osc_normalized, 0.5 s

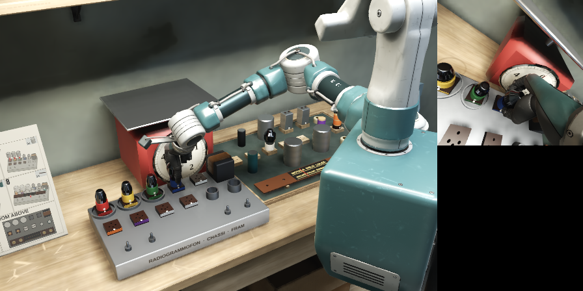R 614 -191 94, 0 0 -100, 77 -64 1, 22, tips 15 27 124, 24 66 125, 5 63 125, -10 43 56, -22 42 51. Base. Camera -49 640 779, 46 -74 -49, -86 -52 -3

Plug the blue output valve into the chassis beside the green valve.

[-0.012, -0.003, -0.087, 0.000, 0.000, 0.000, 0.83, 0.000, 0.000, 0.000, 0.000, 0.000, 0.000, 0.000, 0.000, 0.000, 0.000, 0.000, 0.000, 0.000, 0.000, 0.000, 0.000, 0.000, 0.000]
